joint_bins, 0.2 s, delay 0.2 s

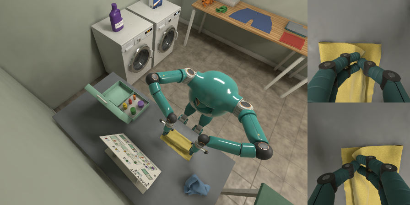R joints 128 59 -103 112 -85 65 76, 486 -109 851, 12 1 -99, -99 -4 -12, 0, tips 0 -7 146, 12 3 147, -12 3 148. L joints 130 62 -106 116 -86 64 80, 475 131 852, 12 1 -99, 99 2 12, 0, tips 0 6 146, 12 -5 147, -12 -5 147. Torso joints 391. Base. Camera 875 19 1967, -42 -29 -86, -64 77 5

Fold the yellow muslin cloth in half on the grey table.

120 122 128 116 138 129 116 0 128 125 129 128 131 129 128 132 129 118 123 130 117 138 129 116 0 128 131 129 128 125 129 128 125 129 130 128 128 128
